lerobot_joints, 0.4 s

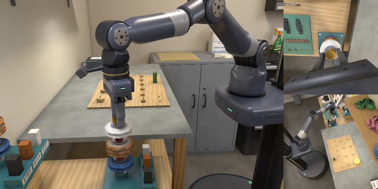R joints -28 65 30 0 85 -165, 638 301 1020, 0 0 -100, 22 -97 0, 41. Torso joints 566. Base. Camera 653 862 1302, -14 -92 -36, -99 15 -2
{"j1.pos": -27.6, "j2.pos": 64.9, "j3.pos": 30.0, "j4.pos": -0.2, "j5.pos": 84.9, "j6.pos": -165.4, "grip.pos": 37, "t1.pos": 566.5, "forward.pos": 0.0, "left.pos": 0.0, "turn_left.pos": 0.0}

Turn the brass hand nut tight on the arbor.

{"j1.pos": -27.6, "j2.pos": 64.9, "j3.pos": 29.9, "j4.pos": -0.2, "j5.pos": 85.0, "j6.pos": -165.4, "grip.pos": 20, "t1.pos": 566.4, "forward.pos": 0.0, "left.pos": 0.0, "turn_left.pos": 0.0}
